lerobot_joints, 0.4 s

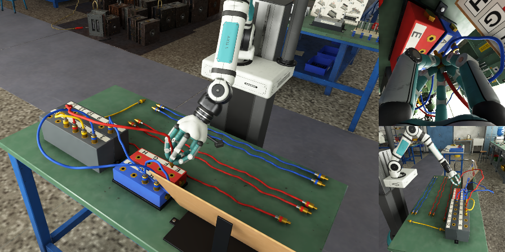R joints -21 29 116 -85 26 119, 656 108 134, 59 -23 -77, 72 -27 64, 13, tips 0 -19 142, 14 -6 146, 9 9 145, -8 9 145, -14 -6 147. Torso joints 706. Base. Camera 1290 560 798, -70 -44 -57, -57 82 6
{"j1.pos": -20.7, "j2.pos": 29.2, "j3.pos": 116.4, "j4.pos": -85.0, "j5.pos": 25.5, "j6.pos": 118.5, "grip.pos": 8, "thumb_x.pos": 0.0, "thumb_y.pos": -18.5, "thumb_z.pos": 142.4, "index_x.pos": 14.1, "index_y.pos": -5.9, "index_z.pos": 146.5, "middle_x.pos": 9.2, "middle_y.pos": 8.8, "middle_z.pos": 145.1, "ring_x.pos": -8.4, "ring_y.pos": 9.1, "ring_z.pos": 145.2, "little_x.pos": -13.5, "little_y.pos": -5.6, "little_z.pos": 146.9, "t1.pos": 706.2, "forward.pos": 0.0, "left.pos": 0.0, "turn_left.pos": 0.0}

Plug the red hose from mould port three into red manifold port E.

{"j1.pos": -20.8, "j2.pos": 29.3, "j3.pos": 116.3, "j4.pos": -86.1, "j5.pos": 25.7, "j6.pos": 119.6, "grip.pos": 0, "thumb_x.pos": 0.0, "thumb_y.pos": -17.0, "thumb_z.pos": 141.7, "index_x.pos": -1.6, "index_y.pos": 0.7, "index_z.pos": 137.1, "middle_x.pos": 0.4, "middle_y.pos": 0.7, "middle_z.pos": 137.9, "ring_x.pos": 1.2, "ring_y.pos": -0.1, "ring_z.pos": 137.3, "little_x.pos": 2.0, "little_y.pos": 0.7, "little_z.pos": 137.3, "t1.pos": 706.3, "forward.pos": 0.0, "left.pos": 0.0, "turn_left.pos": 0.0}
